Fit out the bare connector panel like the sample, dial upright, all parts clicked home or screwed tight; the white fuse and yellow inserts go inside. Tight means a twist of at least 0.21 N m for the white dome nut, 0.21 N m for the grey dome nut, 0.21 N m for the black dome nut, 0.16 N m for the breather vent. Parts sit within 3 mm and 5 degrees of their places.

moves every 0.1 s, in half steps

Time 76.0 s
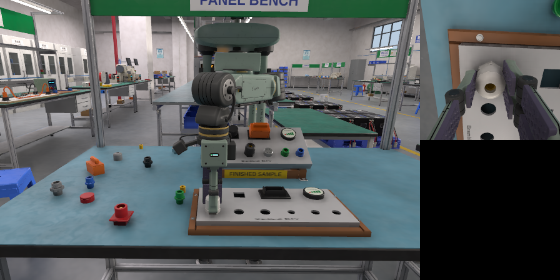C515 R501572385500600500507500600031e547515463

R500500500500608500500
R500500500500610500500
R500500500500610500500
R500500500500600500500
R499500499500564500500
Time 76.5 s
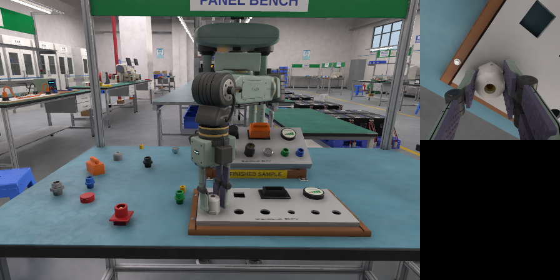C515 R501572386500600500586500550031e547516463

hold
hold
R500500500
R500500500500508500500
R500500500500546500500
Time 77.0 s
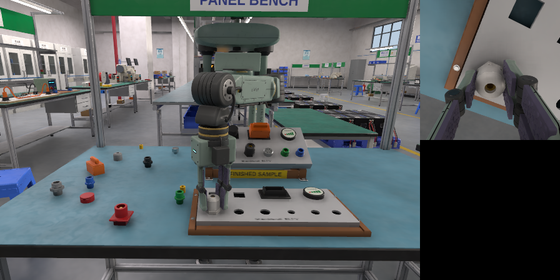C515 R501572385500600500592500538031e547516463

R500500500500578500500
R500500500500560500500
hold
hold
hold
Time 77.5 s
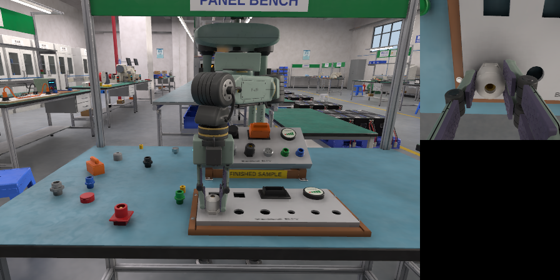C515 R501572385500600500600500501031e547516463

R499500499499502501510
hold
hold
hold
hold
hold
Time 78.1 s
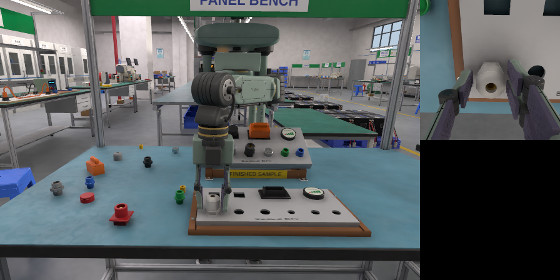C515 R501572385500600500600500500041e547516463

hold
hold
R500474500
R498450504
R488446519
R476458539
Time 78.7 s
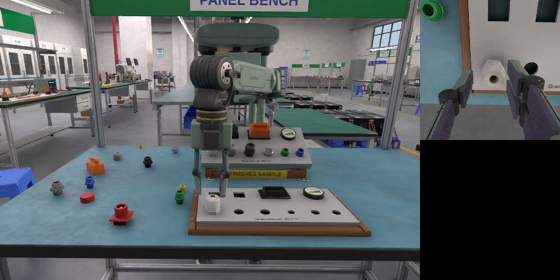C515 R499563388500600499600500500041e548512464

R460472565
R448484585
R442492593
R440498594
R438500594
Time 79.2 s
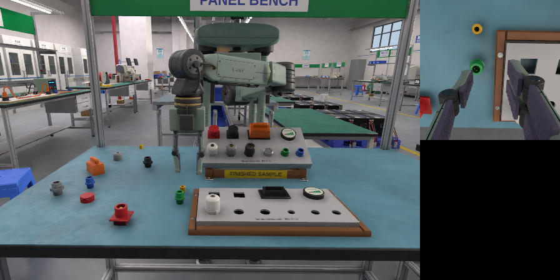C515 R485560411500600499600500500041e556508466

R439500593
R439502593
R439504596
R440504594
R437506597503500500500
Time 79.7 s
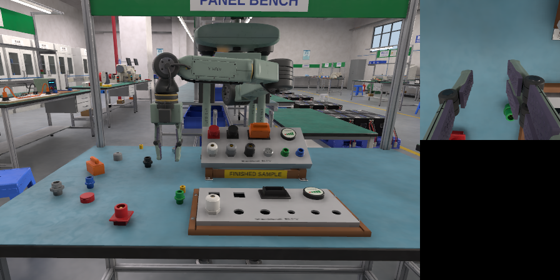C515 R468561437500600499600500500041e554505466

R439508593
R439508593
R440510594
R440514594
R446518583
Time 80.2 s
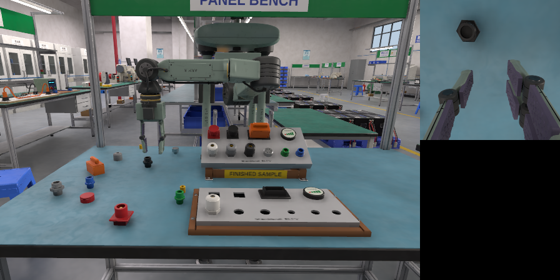C515 R452564462500600500600500501041e543504465

R451520576
R466518551
R482518528
R493512512
hold
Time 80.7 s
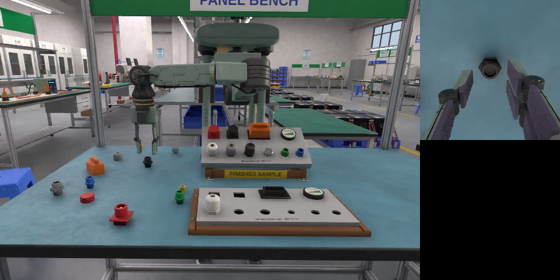C515 R445568472500600500600500501041e535505464

hold
hold
R501516499
R501532499
R501534499
R500528500
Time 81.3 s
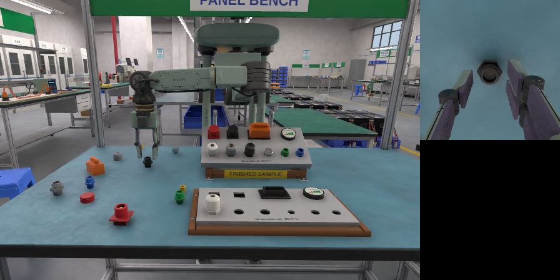C515 R445573471500600500600500501041e535508463

hold
R500504500
hold
R500500500500500500460
hold
hold
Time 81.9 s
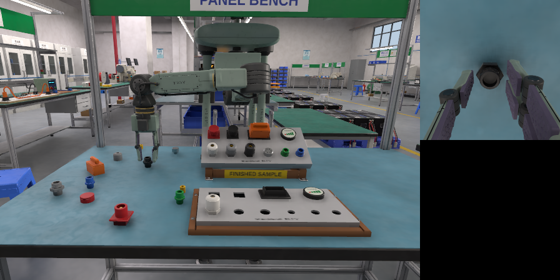C515 R445575472500600500600500501040e535508463

hold
hold
hold
hold
hold
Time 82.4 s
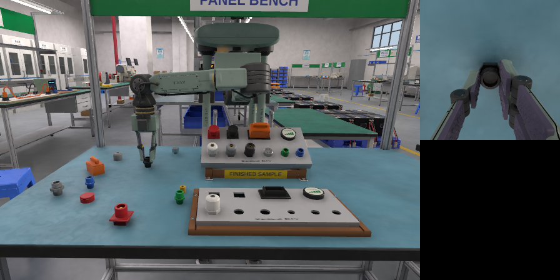C515 R445575472500600500600500501022e535508463

hold
hold
hold
hold
R507484493500496500500
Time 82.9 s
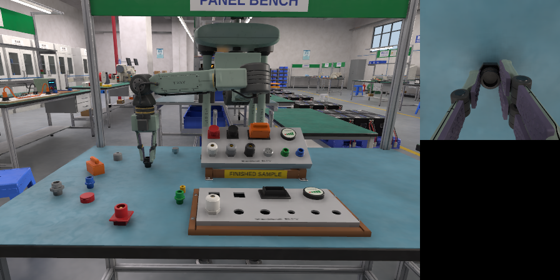C515 R445574472500600500600500501022e535508463

R518468481500492500500
R541464459500484500500
R561472437500478500500
R573480423500474500500
R576484423500474500500
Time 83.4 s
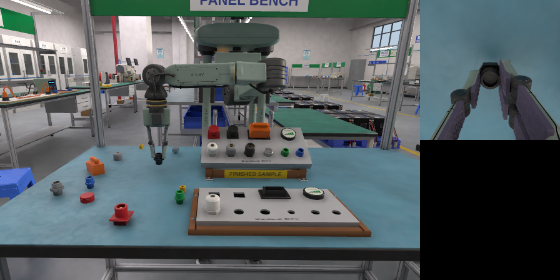C515 R460567457500600500598500519022e548505465

R577486422500472500500
R576488423499472499500
R576490420499474499500
R575492422500474500500
R575494425500474500500
